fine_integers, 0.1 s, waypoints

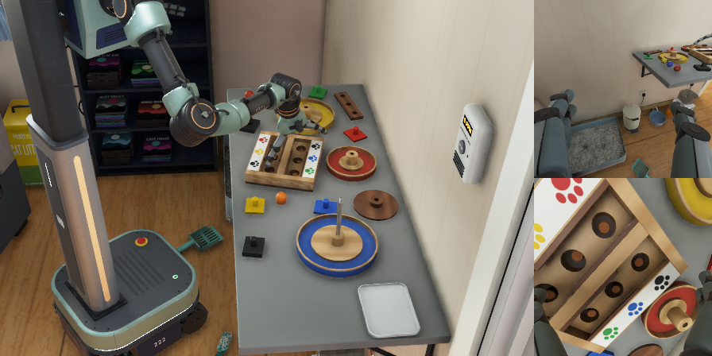R 420 -447 47, 21 -1 -98, 97 -7 22, 126, tips 0 -102 125, 12 99 131, -12 100 130. L 516 335 138, 61 -72 -34, -78 -62 -8, 126, tips 0 75 145, 12 -74 147, -12 -74 147. Base. Camera -654 -1602 1213, 50 60 -63, 77 -64 0
41990,-44703,4736,21741,20305,2209,12610,0,-10211,12537,1151,9907,13071,-1151,9990,13018,51601,33466,13797,20099,-10393,14690,12610,0,7514,14544,1151,-7409,14652,-1151,-7410,14652,0,0,0

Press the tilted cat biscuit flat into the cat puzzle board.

41943,-44643,6504,21800,20212,2192,12610,0,-10305,12554,1152,10197,12810,-1152,10195,12827,51572,33498,13836,20094,-10397,14702,12610,0,7515,14544,1151,-7410,14652,-1151,-7410,14652,36,28,-2
